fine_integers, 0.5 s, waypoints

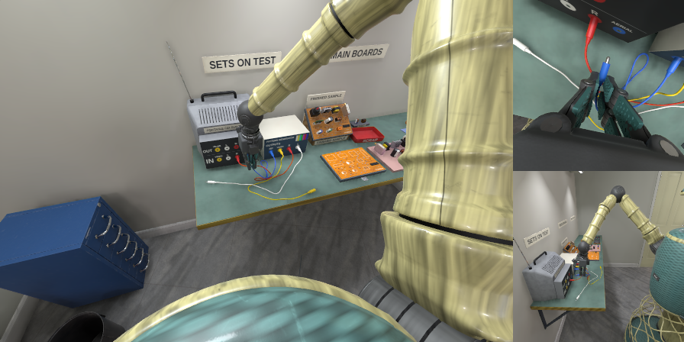R 682 -200 89, 9 -1 -100, -1 -100 1, 10. Camera 127 -28 614, 67 -24 -70, -34 -94 0
68174,-19973,8933,31297,-175,1369,1026

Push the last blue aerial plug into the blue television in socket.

70540,-20666,6418,31251,-1563,1179,18
